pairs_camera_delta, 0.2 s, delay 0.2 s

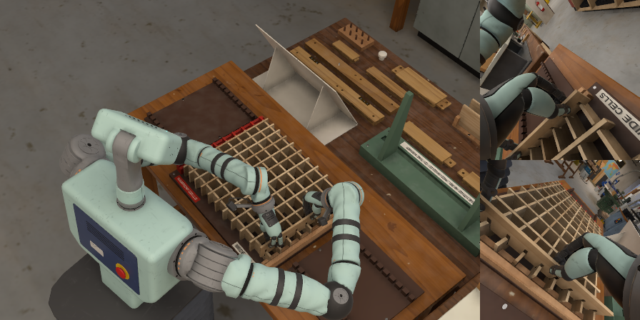R 205 160 1796, -4 67 74, -60 -61 52, 2, tips 12 32 104, 17 46 106, 3 46 106. L 85 231 1740, 0 62 79, -60 -63 49, 2, tips 13 -33 105, 19 -46 106, 4 -47 105. Base. Camera 1585, 0 -62 -78

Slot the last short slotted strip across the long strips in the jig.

R: position x=+0 y=+6 z=+6 rotation rx=+0.7 ry=+0.1 rz=+0.1 grip=-2 thumb thumb_x=+1 thumb_y=+9 thumb_z=-3 index index_x=-1 index_y=-8 index_z=-3 middle middle_x=+0 middle_y=-3 middle_z=-1 | L: position x=+0 y=+7 z=+7 rotation rx=+0.7 ry=+0.0 rz=+0.0 grip=-2 thumb thumb_x=+1 thumb_y=-13 thumb_z=-5 index index_x=-1 index_y=+8 index_z=-3 middle middle_x=+0 middle_y=+4 middle_z=-2 | base forward=+0 left=+0 turn_left=+0.0
